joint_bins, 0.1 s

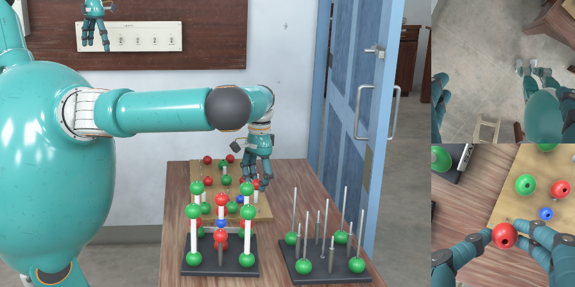R joints 82 89 -76 111 97 -79 -42, 414 -357 93, 0 0 -100, 13 99 0, 24, tips 0 -20 145, 12 20 146, -12 20 147. L joints 15 134 24 105 -39 100 -58, 294 326 389, 0 0 -100, 0 -100 0, 126, tips 0 75 145, 12 -74 147, -12 -74 147. Torso joints 478. Base. Camera -440 -1275 657, 58 74 -34, 79 -61 1

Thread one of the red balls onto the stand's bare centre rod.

130 136 132 123 134 122 112 18 128 128 128 128 128 128 128 128 128 128 128 128 128 128 128 128 255 128 128 128 128 128 128 128 128 128 128 128 128 128
